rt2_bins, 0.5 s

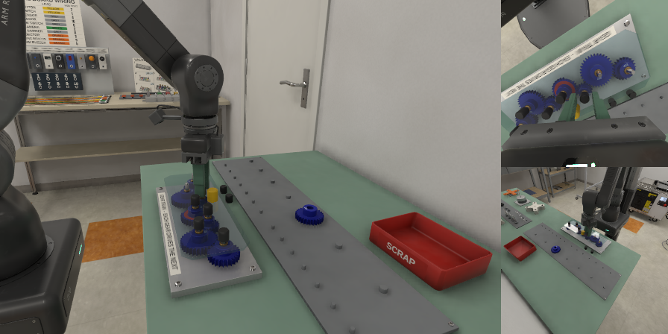R 422 27 54, 0 0 -100, 42 91 0, 29. Base. Camera 310 -550 323, 33 87 -35, 94 -34 3

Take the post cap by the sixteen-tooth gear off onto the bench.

0 128 128 133 128 128 128 255 128 128 128
